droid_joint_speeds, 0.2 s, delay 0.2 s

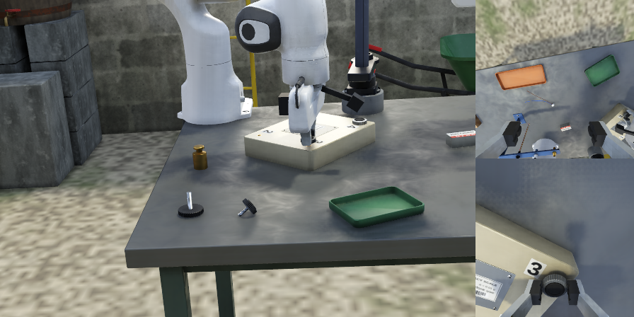R joints -5 23 40 144 -40 23 -20, 398 -65 63, 0 0 -100, 100 0 0, 29. L joints 4 5 3 117 0 58 7, 623 293 300, 0 0 -100, 0 -100 0, 80. Camera 1753 177 504, -91 -26 -33, -25 97 -8

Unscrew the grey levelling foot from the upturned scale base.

[-0.40, 0.20, 0.35, -0.05, -0.41, 0.18, -1.82, 0.69, 0.00, 0.00, 0.00, 0.00, 0.00, 0.00, 0.00, 0.00]
